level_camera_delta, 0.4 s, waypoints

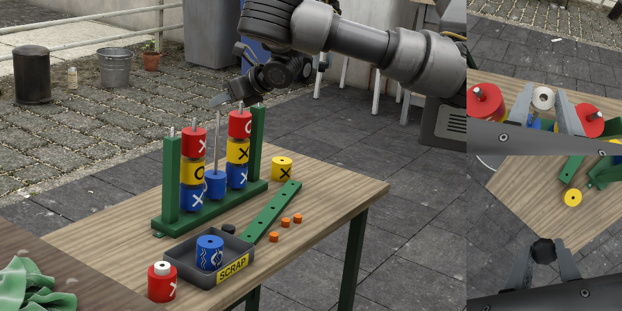R 276 455 1789, 0 100 0, -94 0 -35, 29. L -1 493 1523, -65 57 51, 61 0 79, 30. Base. Camera 783, 2 38 92, 100 -6 0

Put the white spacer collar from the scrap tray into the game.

R500500500500500500489 L500610500500500500489 B500500500
